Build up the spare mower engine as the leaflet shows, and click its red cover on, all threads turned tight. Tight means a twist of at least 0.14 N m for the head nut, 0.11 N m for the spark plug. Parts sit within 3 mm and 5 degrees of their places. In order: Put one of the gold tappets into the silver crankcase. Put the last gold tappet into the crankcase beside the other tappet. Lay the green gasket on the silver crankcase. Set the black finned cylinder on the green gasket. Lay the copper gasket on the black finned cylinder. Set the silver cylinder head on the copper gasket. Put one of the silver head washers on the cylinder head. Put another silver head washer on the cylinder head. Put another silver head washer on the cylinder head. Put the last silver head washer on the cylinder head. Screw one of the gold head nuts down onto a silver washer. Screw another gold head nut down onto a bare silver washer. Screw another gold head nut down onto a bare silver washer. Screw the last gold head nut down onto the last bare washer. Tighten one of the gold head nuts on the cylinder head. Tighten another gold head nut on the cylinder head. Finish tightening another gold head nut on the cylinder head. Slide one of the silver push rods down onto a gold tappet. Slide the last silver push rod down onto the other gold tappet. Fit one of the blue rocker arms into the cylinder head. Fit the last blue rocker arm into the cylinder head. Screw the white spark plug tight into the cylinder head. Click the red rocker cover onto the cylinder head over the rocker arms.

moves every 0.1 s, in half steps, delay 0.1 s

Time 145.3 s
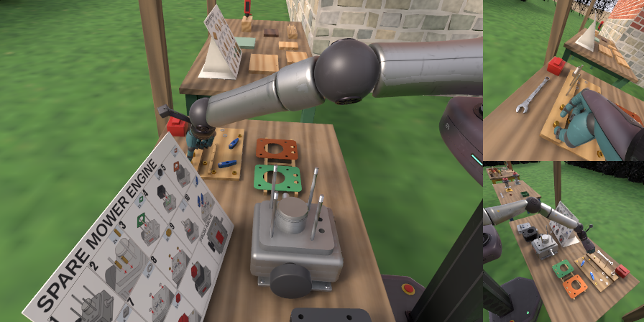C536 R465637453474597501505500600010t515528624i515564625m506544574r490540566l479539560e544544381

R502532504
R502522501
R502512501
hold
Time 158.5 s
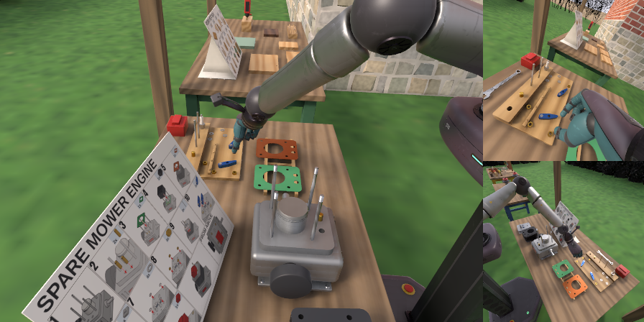C536 R496627452474597503506499600011t515528625i515566626m506544574r490541566l478539560e548520368

R367516563
R378526559499498502500
R394538550
R430548534
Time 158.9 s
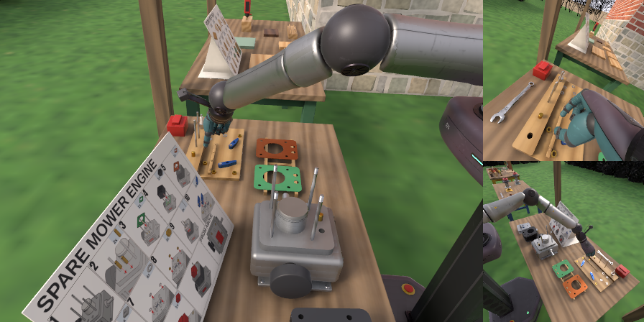C536 R474629463474597502506499600011t515528625i515566626m506544574r490541566l478539560e544533383

R464550516
R488536504
hold
hold
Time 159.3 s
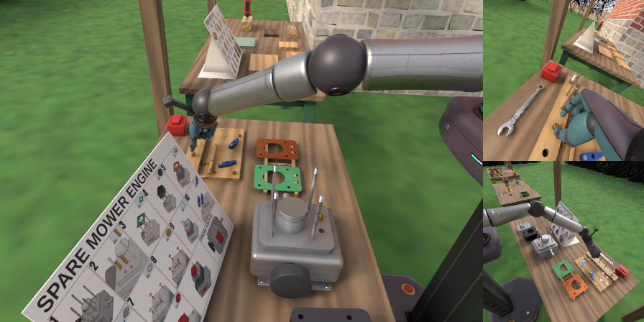C536 R465636467474597501505500600011t515528625i515566626m506544574r490541566l478539560e543546392

hold
hold
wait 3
R504498498
hold
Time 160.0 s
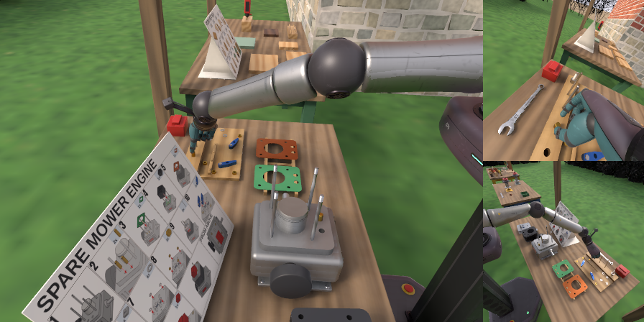C536 R465638467474596502505500600011t515528625i515566626m506544574r490541566l478539560e544547393

hold
hold
R500498500
hold
hold
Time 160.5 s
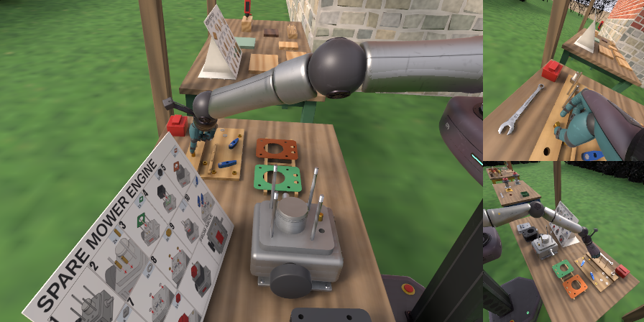C536 R465638466474596501505500600011t515528625i515566626m506544574r490541566l478539560e544546392

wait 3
R503516500
R503530500500500497500
R504536501
R504530501
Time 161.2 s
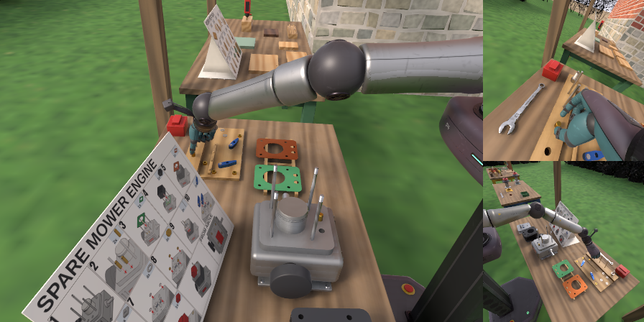C536 R465639466474596501505500600011t515528625i515566626m506544574r490541566l478539560e544548393

hold
hold
R502500501
hold
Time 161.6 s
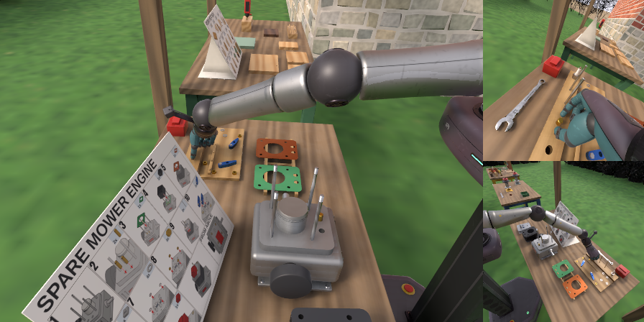C536 R465644466475597501505500600011t515528625i515566626m506544574r490541566l478539560e544551394

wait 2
Rt500506500i500494500
hold
Rt500506500i500494500
Rt500506500i501493500
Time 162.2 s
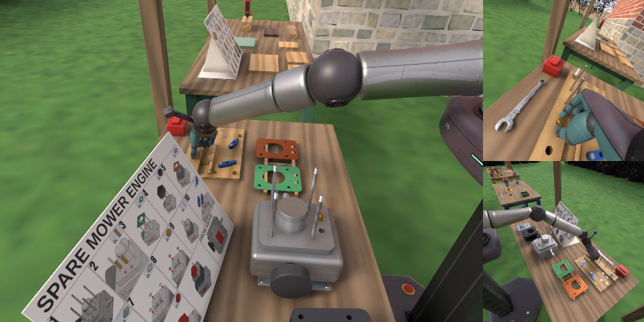C536 R465644467475597501505500600005t515532625i515562626m506544574r490541566l478539560e544552394

Rt500505500i501494500
Rt500502499i500497499
Rt501506497i501493497m500499499r500500499l501500499
Rt501508497i501492497m500500497r500500497l501500497
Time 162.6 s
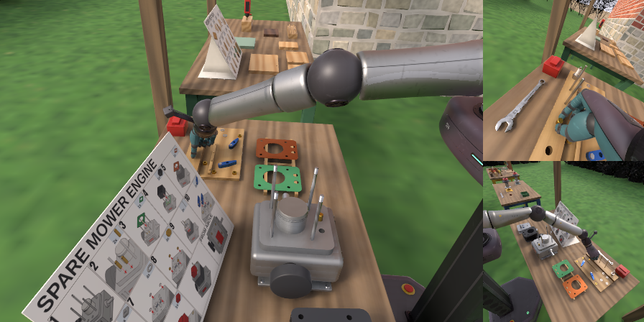C536 R465644467475597501505500600001t515535625i516558627m506544574r490541566l478539560e544551394

R502496501t501509497i501492497
R502490501m500500497r500500497
R503480500m500500497r500500497l501501497
R503470500t501508498m500500497
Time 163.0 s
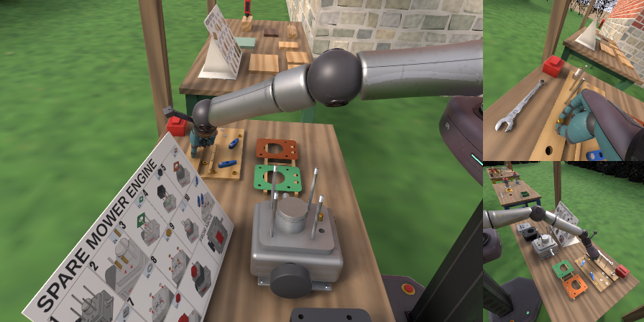C536 R465643467475597501505500600000t515535624i516557626m506544571r490541563l479539557e544551394

R501460498m500500497r500500497
R503456500m500500497r500501497l500500498
R503462500
R503474500m500500497r500501498l500501498
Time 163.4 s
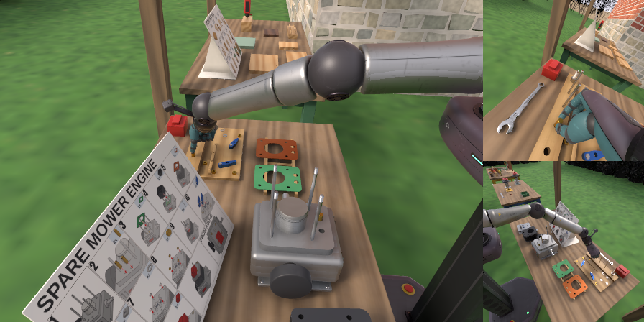C536 R465638467475597501505500600001t515535624i516557625m506544568r490541560l479540554e544547393

hold
hold
hold
R507470497
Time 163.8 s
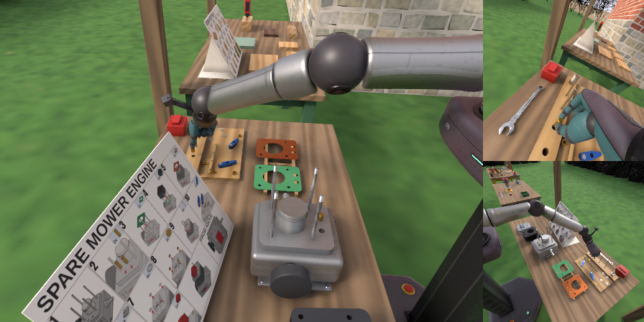C536 R465635466475597501505500600001t515535624i516557625m506544565r490542558l479541552e543544392

R517442493
R541414480
R567408467
R592416452
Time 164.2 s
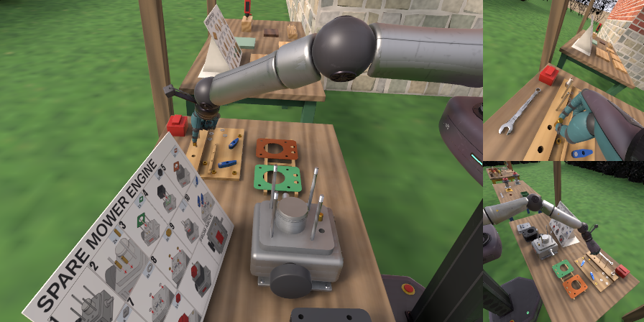C536 R469627465475597501505500600001t515535624i516557625m506544565r490542558l479541552e543537389

R611432443500500500500
R621450439
R628464436
R631476436
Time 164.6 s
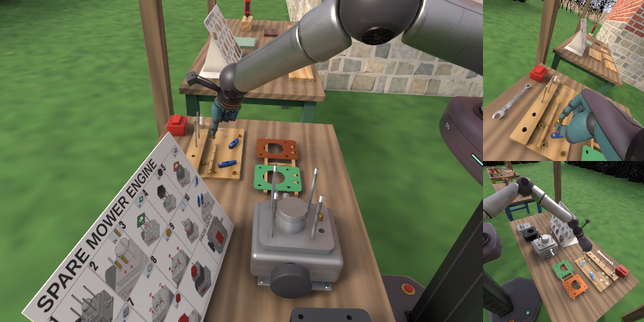C536 R485616456474597501505500600001t515535624i516557625m506544565r490542558l479541552e547518375

R632482434
R634488435
R634492435
R632496434
